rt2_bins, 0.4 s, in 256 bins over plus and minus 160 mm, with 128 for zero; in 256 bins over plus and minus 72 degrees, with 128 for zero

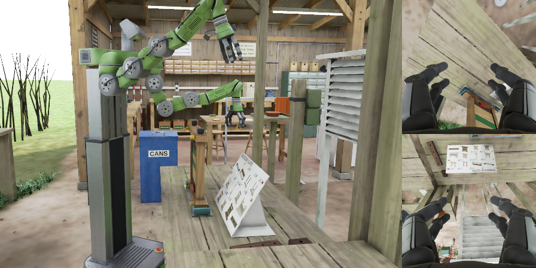R 700 -176 1441, 31 20 -93, -50 87 2, 80, tips 18 -48 147, 18 48 147, -18 48 147, -18 -48 147. L 530 476 1049, 0 0 -100, 93 -38 0, 79, tips 18 47 146, 18 -47 146, -18 -48 146, -18 48 147. Base. Camera 1112 -1545 1364, -37 91 -18, 93 38 1

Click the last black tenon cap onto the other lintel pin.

1 128 128 128 128 128 128 93 128 128 128 128 128 128 128 128 128 128 128 128 128 128 128 128 128 128 95 128 128 128 128 128 128 128 128 128 128 128 128 128 128 128
